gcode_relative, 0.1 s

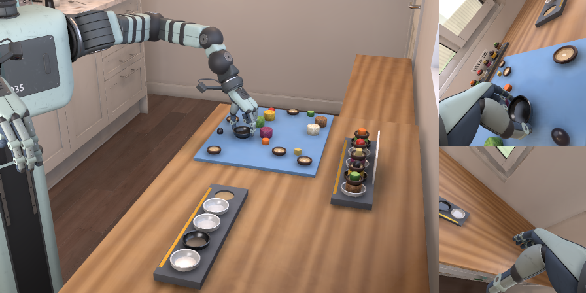R 511 -234 285, 0 0 -100, 100 0 0, 81, tips 13 -10 103, 18 89 104, 3 90 105, -11 90 102. L 346 499 29, 1 -1 -100, -100 -2 -1, 34, tips 13 -7 104, 13 -70 105, 5 -37 60, -8 -34 53. Base. Camera 1221 -558 639, -61 66 -43, 74 67 0

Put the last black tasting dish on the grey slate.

T2 G91 G1 X1.1 Y-0.3 Z7.5 A0.0 B0.0 C0.0 S18.5
